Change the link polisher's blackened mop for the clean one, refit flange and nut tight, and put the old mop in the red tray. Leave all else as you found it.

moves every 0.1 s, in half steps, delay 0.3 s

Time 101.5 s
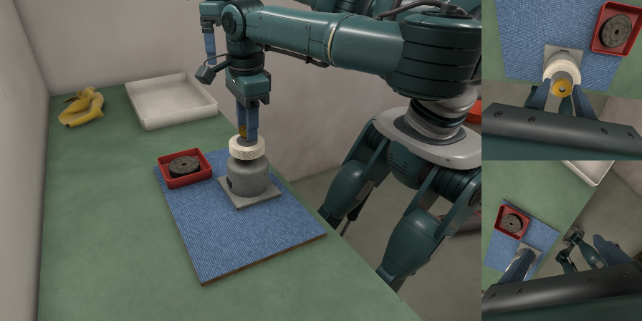C535 R486564458500600500534500594110e509525527 L501586398500600500456500590041e552530343

L500500500500390500500
L500500500500388500500
L500500500500388500500
L501500498500388500500e502484501
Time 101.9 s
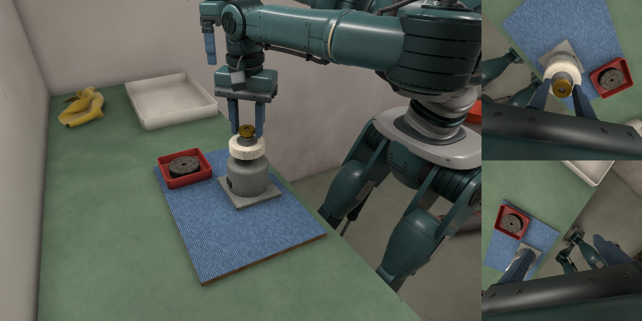C535 R486564458500600500534500594110e509525527 L501586398500600500404500527041e552529343

L500500500500388500500
L500500500500388500500
L500500500500388500500
L500500500500388500500
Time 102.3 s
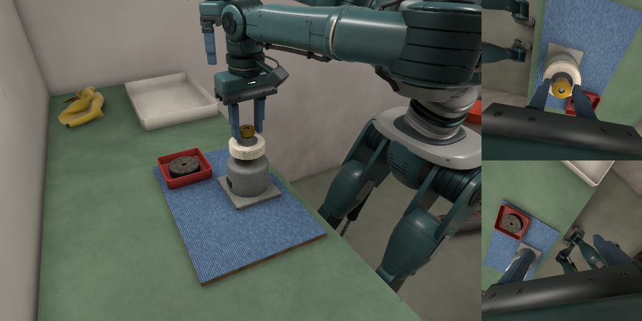C535 R486564458500600500534500594110e509525527 L501586397500600500415500447041e552527343

L500500500500390500500
L500498500501388498500
L500498500501388498500
L500500500498388499500e502480507
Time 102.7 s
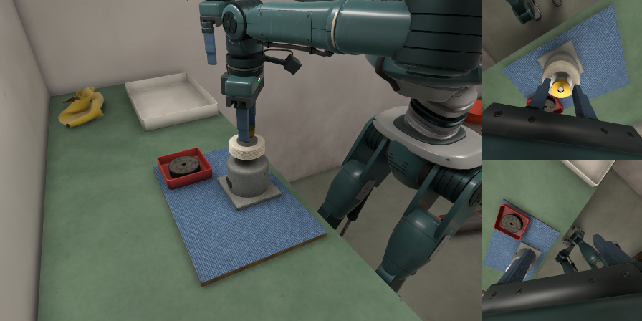C535 R486564458500600500534500594110e509525528 L501586397499600500483500402041e553524344

L499500502498388499500
L499500502500390500500
L500500500500390500500
L501500498500388500500
